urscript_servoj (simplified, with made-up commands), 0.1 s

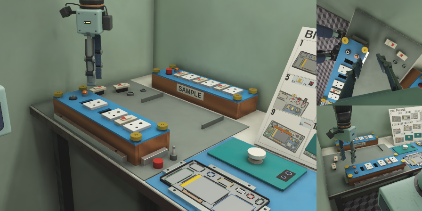R joints -43 35 -24 113 24 38 52, 439 181 903, -1 0 -100, 74 67 -1, 54. Torso joints 393. Base. Camera -69 -619 1200, 64 67 -38, 73 -68 2
servoj([-0.7556, 0.6110, -0.4231, 1.9684, 0.4115, 0.6559, 0.9067])
rq_move(156)
set_torso([0.393])
set_base([0.000, 0.000, 0.0000])

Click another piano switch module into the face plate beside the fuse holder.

servoj([-0.6515, 0.6543, -0.3048, 1.8506, 0.3020, 0.6898, 0.5277])
rq_move(141)
set_base([0.000, 0.000, 0.0002])
